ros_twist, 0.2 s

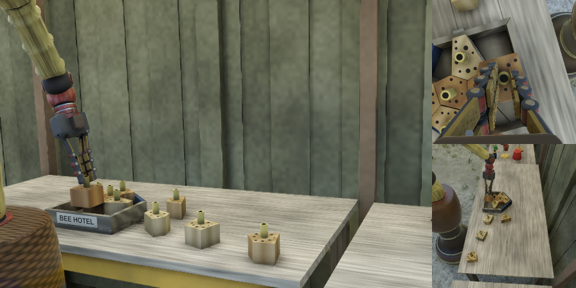R 475 -18 142, -15 -32 -93, -90 43 0, 15. Camera -735 -701 416, 96 24 -15, 24 -97 -3

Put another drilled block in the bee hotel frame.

twist: {linear: {x: 0.000, y: 0.004, z: -0.048}, angular: {x: 0.00, y: 0.00, z: 0.00}}
gripper: {position: 0.000}
